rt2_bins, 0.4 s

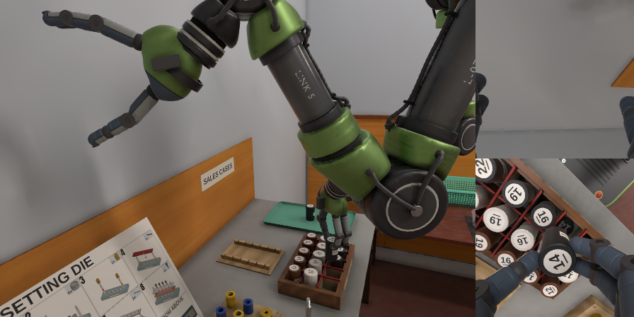R 330 -38 141, 1 -1 -100, -71 71 -1, 27, tips 0 -22 145, 12 22 146, -12 23 146. L 559 469 601, 88 46 -13, -11 -6 -99, 126, tips 0 75 145, 12 -74 147, -12 -74 147. Base. Camera 201 748 604, 44 -86 -28, -90 -44 -6

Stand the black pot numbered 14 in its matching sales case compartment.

0 127 131 127 128 128 128 230 128 128 129 128 128 128 128 128 127 128 128 128 128 128 128 0 128 128 128 128 128 128 128 128 128 128 128 128
